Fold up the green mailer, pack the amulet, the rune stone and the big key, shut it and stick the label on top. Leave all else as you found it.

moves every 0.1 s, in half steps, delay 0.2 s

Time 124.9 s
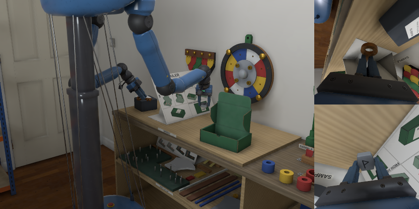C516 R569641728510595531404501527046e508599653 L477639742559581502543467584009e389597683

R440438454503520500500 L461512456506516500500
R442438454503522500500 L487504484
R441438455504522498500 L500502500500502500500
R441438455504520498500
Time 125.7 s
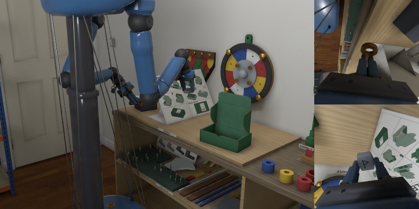C516 R543613707522592533417500556046e489605636 L469641733560580498553462576009e383591672

hold
hold
hold
hold
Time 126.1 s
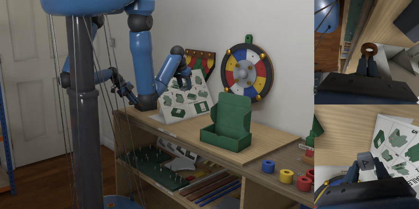C516 R541612706523592533418500558046e489606636 L469641733560580498553462576009e383591672

hold
hold
hold
L498500499
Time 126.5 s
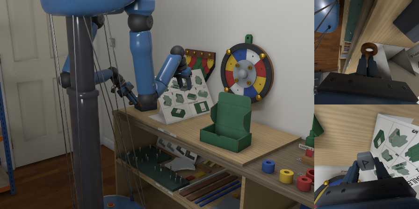C516 R541611706523592533418500558046e489606636 L468641733560580498553462576009e383591672

hold
hold
hold
B500497499
B499492498
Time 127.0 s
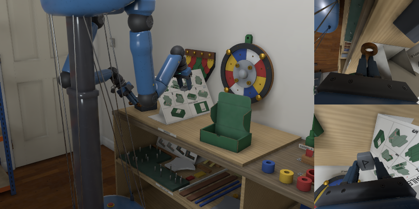C516 R541612706523592533418500558046e489606636 L468641733560580498553462576009e383591672

B498485497
B496478496
B495472494
L501498496 B495467492
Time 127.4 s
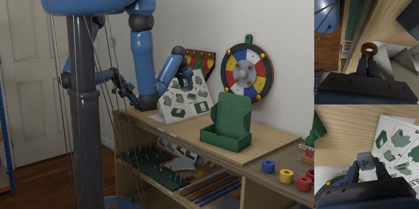C516 R545612700524592532419501558046e491606630 L472642728560580497554463576009e386591667

B494463491
B493459491
B492455490
B492452489
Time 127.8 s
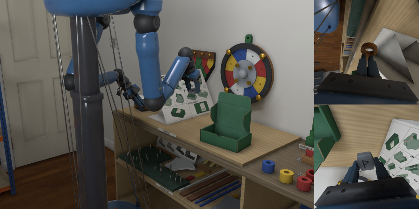C516 R554612682525592532420500560046e499606614 L482642712560580495556463574009e395591654

B492450489
B492448488
B491447488
B491448488
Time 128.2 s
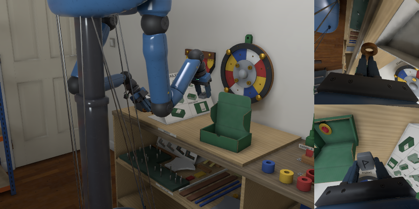C516 R566612658526592531422500563046e508606592 L494641690560580493558462572009e405591635

B492449489
B492450489
R499498502 B492453489
B492456489
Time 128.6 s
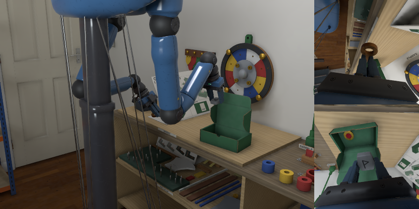C516 R577612633527592530425500566046e517606569 L507641668559580491561462570009e416591616

B493460491
B494464492
B496469493
B496475494
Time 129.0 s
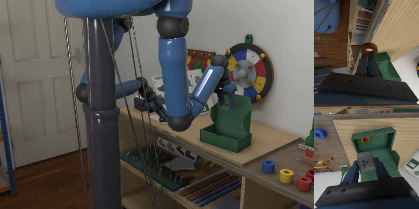C516 R585611612527592529427500568046e523606550 L516641649559580490563462568009e423591600

B497481496
B498487497
B499493498
hold
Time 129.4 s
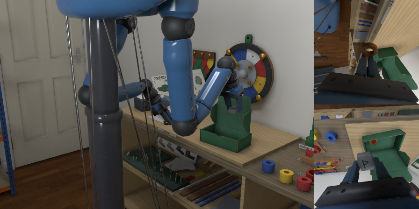C516 R589611602528592529428500569046e526606541 L521641640559580489564462567009e427591592

hold
hold
hold
hold
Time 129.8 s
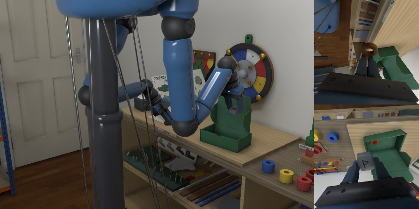C516 R589611602528592529428500569046e526606541 L520642640559580489564462567009e427591592

hold
R489522528499500502500
R479546558496500505500
R474556570496500505500
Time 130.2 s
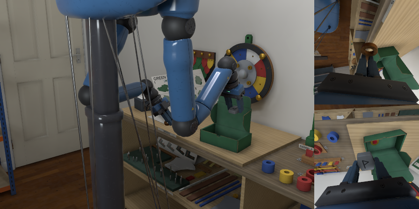C516 R588613604528592528428500569046e526606541 L521641639559580489564462567009e427591592

R474556570496498505500
R476556569496498505500
R477554567497500503500
R475554566497500503500
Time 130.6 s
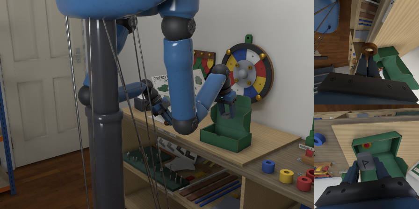C516 R583626620524594525427501569046e527605546 L520641640559580489564462567009e427591592

R476554569496498505500
R476554569496498505500
R478550563498500506500
R486530538
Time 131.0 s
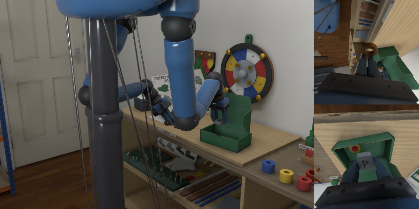C516 R577639635522595522427501568046e529603553 L521641640559580489564462567009e427591592

R495508512
hold
hold
hold
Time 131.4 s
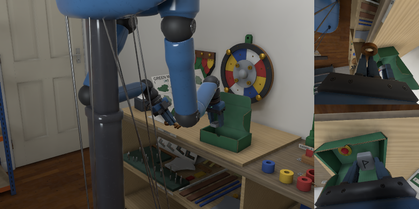C516 R576643640520596521427500569046e530602557 L521641640559580489564462567009e427591592

R500538500
R502574501
R500582500
R498572499
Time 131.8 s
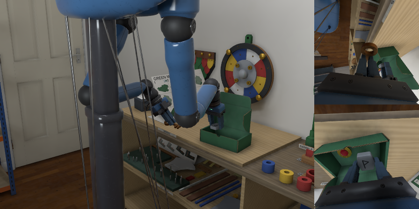C516 R576651640520596521427500569046e529603556 L520641640559580489564462567009e427591592

R498554499
R500536500500500500514
R500520500
hold
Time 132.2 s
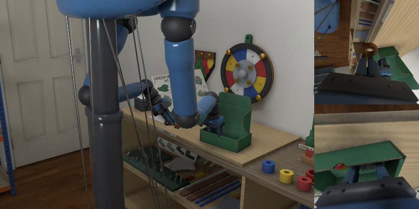C516 R576663640520596521427500569046e529603555 L521641640559580489564462567009e427591592

hold
R500494500
R500472500
R500442500
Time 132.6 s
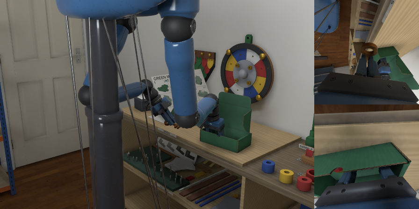C516 R576664640520596521427500569060e529603555 L521641640559580489564462567009e427591592

R500416500
R502406494 L506498500
R515430460 L541492495
R531464427 L580484489
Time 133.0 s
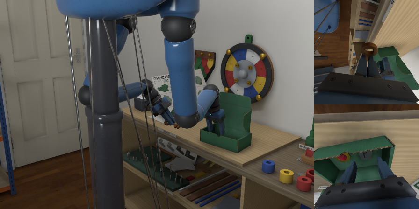C516 R576647639520596522427500569060e529603555 L521641640559580489564462567009e427591593

R540482410497500500500 L600478485
R542484404 L606478483
R542482402499500502500 L609484483
R542482402497500503500 L609488483500498500500
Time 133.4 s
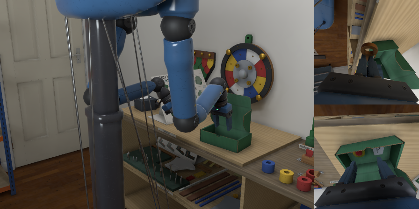C516 R583641621520596521427500568060e527605546 L541638637559580489564463567009e433600614

R540482403 L606496483
R539480402 L605506484
R542480402497500500500 L607514486
R541482406 L604518486
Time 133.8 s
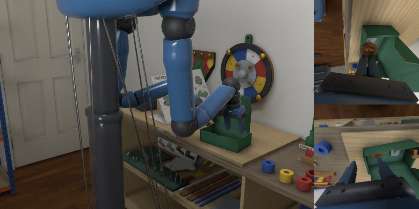C516 R592637599518596520427499568060e524606538 L565637633558580489564463567009e454606625

R528488437 L604522486
R509496477 L601522486
L567514492
L524504499
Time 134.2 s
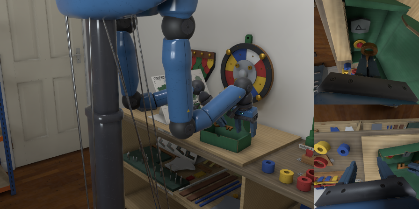C516 R598634586518596520427500568060e524606536 L589642629558580489564463567009e476606628

hold
hold
hold
hold
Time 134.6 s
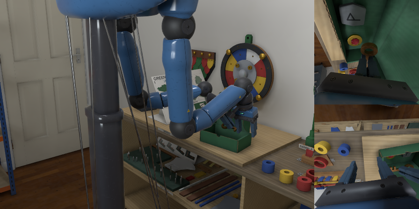C516 R598634586518596519427500568060e524606536 L592642629559580489564463568009e479605628

hold
hold
hold
L499500502
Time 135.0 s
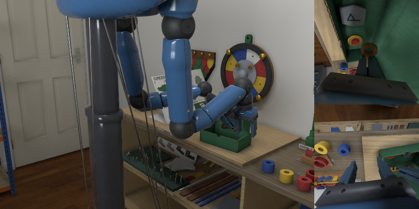C516 R598634586518596519427500568060e524606536 L592642629559580489564463567009e478605628

hold
hold
R504504517502476501515 L509532511
R510508532504450501500 L519566521
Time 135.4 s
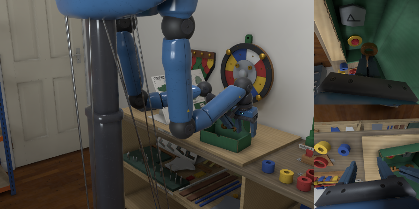C516 R598634586518596519427500568060e524606536 L592642629559580489564463567009e478605628

R512510539507442501500 L522574524
R512510539508442499500 L519568521
R510510537508442499500 L514550514
R507508535507442501500 L506532508500498500515
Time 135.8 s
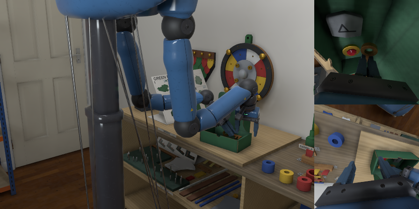C516 R601636594508595529406497533075e530605539 L596657634559580489564463567009e483604629

R507508535507442501500 L502514504
R509508536508442499500 L500504503
R510510537508442499500
R510510537507442501500 L500498500
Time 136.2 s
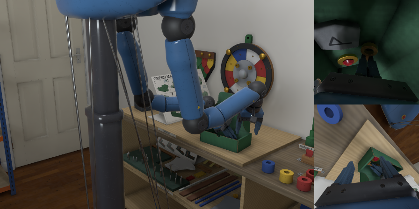C516 R602638602493594535401496489075e539603544 L597662635559580490563463568023e484604630

R510508535507442501500 L497484495
R510508535507444501500 L491466489
R509510536507444498500 L485450484
R508508533507446498500 L482440482
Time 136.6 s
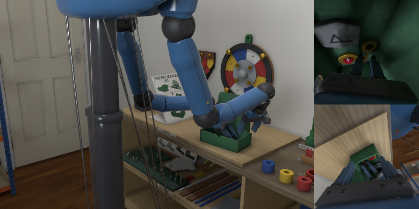C516 R605641610477591533415497447075e550599551 L596658634559580490563463568024e483604629

R504504520506466500500 L480432480
R502500507 L482428482500498500476
L483432499493480502500
L486434520486460504500
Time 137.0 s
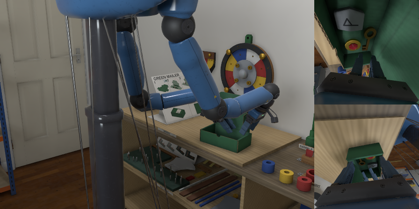C516 R606642615469590529432500427075e556595556 L592644630559580490563463568024e479605628

L488436529483452504500
L491438532483450504500
L490438531482450506500
L488438529482450506500
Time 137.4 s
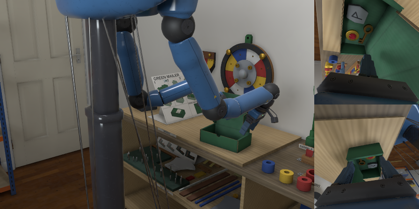C516 R606642614469590529432500427075e556595556 L589629636558581501536473589000e479605628

L488438529483450504500
L488436529485450505500
L488438529485450505500
L490438531483450504500
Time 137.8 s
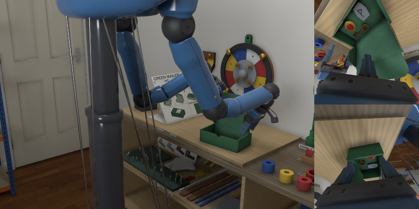C516 R606642614469590529431500427075e556595556 L587615642553584511500487599000e486604629

L496444533483452504500
L504450532483452504500
L518464531483450504500
L535476533483450504500
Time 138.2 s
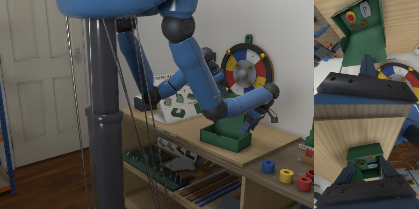C516 R606642614469590529431500427075e556595556 L586603649544588518464499593000e497600631

L550488534483452504500
L554496533485454503500
L533500520490472502500
hold
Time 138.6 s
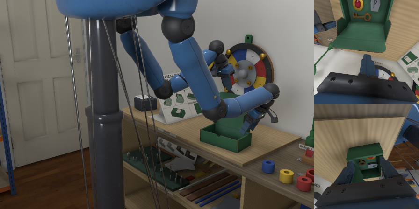C516 R606642614469590529431500427075e556595556 L595600657534592522432508573000e512593634

L498498499
hold
hold
hold
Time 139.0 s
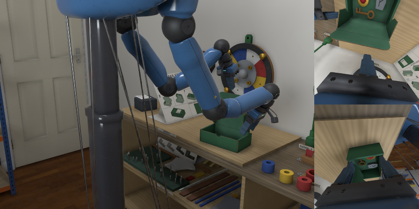C516 R606642614469590529431500427075e556595556 L597600657533592521429509570000e513592634

hold
hold
R499532502 L500514503
R497562503497500500500 L500528503
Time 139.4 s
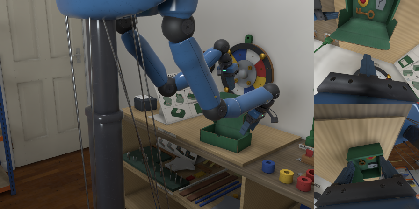C516 R606642614469590529431500427075e556595556 L597600657533592521430509571000e513592634

R495558503 L502534504
R497536503 L498532499500498500500
R497526500 L475524474505496504500
L455518448508496509500
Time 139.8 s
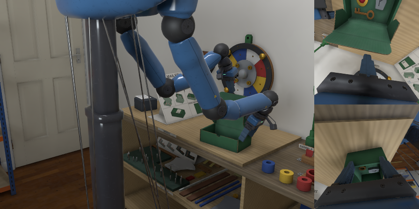C516 R606651615469590529432500427074e556594556 L596606658533592522429509570000e510594634

R498526499 L447520439504498511500
L447524439497500510500
L449534443489500509500
L450544447484502507500
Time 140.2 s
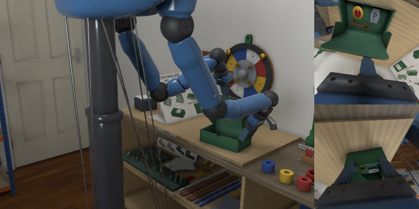C516 R606651615468590530432500427074e557594557 L584611645526593525428502569000e502598628

L453554450482502509500
L461560453486500514500
L467568459489500519500
L470576464490498521500
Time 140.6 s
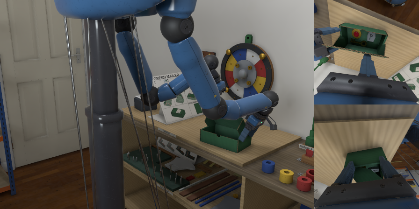C516 R606651615468590529432500427074e557594557 L573621633520597514428505569000e492602626

L475582471491498516500
L478582476494500510500
L478572476495500506500
L478562473496500505500
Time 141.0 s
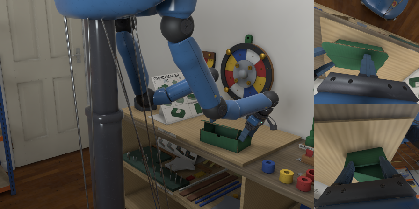C516 R606651615468590530432500427074e557594557 L566639626508599509427500568000e486604625

L478558473496500505500
L480558478496500505500
L493556489
L504556501
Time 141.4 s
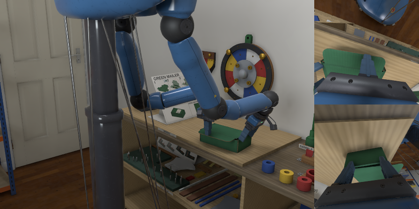C516 R606651615468590530432500427074e557594557 L561651620505600506427500568000e480605625

L508556506
L505550507
L505532507
L508510506
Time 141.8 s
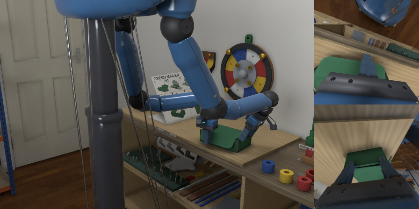C516 R606651615468590530432500427074e557594557 L561662620505600506427500568000e479605625

L509484505
L511468509
L515460513
L520460517
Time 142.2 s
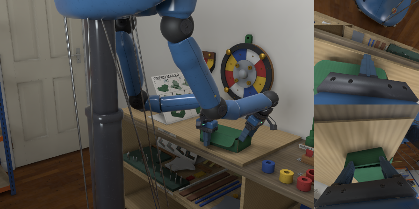C516 R606651615469590530431500427074e557594557 L561660620505600505427500568000e479605625

L523462519
L523466519
L518478513
L512492508
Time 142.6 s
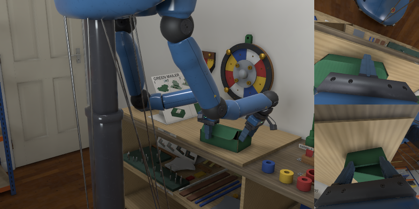C516 R606651615469590530431500427074e557594557 L563652623504600505427500568000e482604625

hold
hold
L518490513
L524480521
L531484529
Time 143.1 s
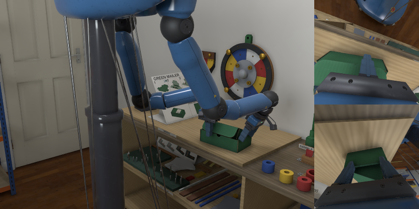C516 R606651615469590530431500427074e557594557 L564651624504600505427499568000e484604626

L532494530
L524508521
L515518510
L509520505
